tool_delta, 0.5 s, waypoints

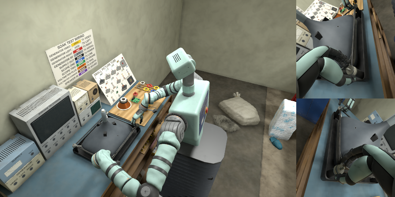R -68 999 946, -1 100 -1, -84 -1 -54, 31, tips 13 17 104, 20 62 105, 5 60 105. L -220 999 645, 1 100 1, 14 0 -99, 30, tips 12 -19 104, 20 -61 105, 6 -61 105. Base. Camera 1868, 0 63 78, 100 0 0

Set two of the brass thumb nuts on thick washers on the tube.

R499500478500500500502t500499500i499500500m500503500 L505492465500500502504t500502500i499498500m500498500 B500500500
